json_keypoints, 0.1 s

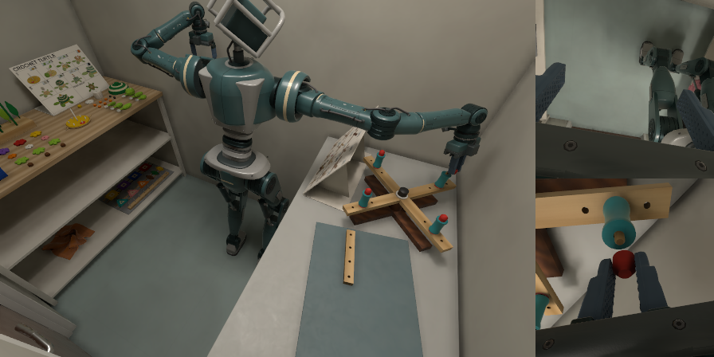R 140 -826 199, -14 -19 -97, 79 -61 1, 21. L 284 362 351, 1 1 -100, -1 -100 -1, 110. Base. Camera -791 -522 865, 63 31 -71, 44 -90 0
{"right": {"points": [156.6, -803.0, 315.8, 123.7, -813.5, 199.0, 156.0, -838.7, 199.4]}, "left": {"points": [283.4, 361.5, 470.9, 283.7, 297.1, 350.6, 284.7, 427.1, 351.2]}, "base": [0.0, 0.0, 0.000]}

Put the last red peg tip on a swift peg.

{"right": {"points": [165.5, -795.0, 310.8, 135.5, -807.5, 194.2, 160.7, -827.2, 194.2]}, "left": {"points": [283.3, 361.7, 470.9, 283.7, 297.3, 350.5, 284.7, 427.3, 351.2]}, "base": [-0.1, 0.0, 0.000]}
